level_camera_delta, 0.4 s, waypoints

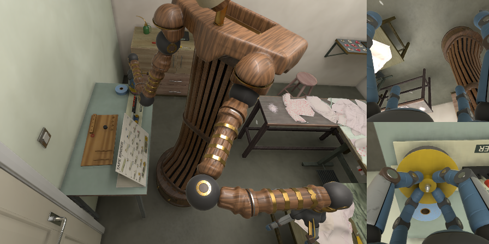R -298 1251 1330, 0 100 0, -69 0 -72, 31, tips 0 -25 179, 25 0 179, 0 25 179, -25 0 179. L 535 865 192, 0 100 0, -91 0 -42, 195, tips 0 110 179, 110 0 179, 0 -110 179, -110 0 179. Base. Camera 1339, 8 79 60, 100 -10 0

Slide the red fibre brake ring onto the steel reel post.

R495460490500502499512t500491500i508500500m500508500r492500500 L500500500 B500500500
